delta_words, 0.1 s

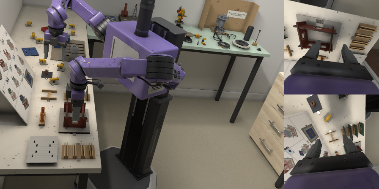R -288 681 1302, 0 100 0, 100 0 3, 70. L -130 769 1016, 0 100 0, 18 0 -98, 70. Base. Camera 863, 10 53 84, 98 -19 0

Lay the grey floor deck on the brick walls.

R right 0 L left 4 up 19 near 16 cw 6 B500500500
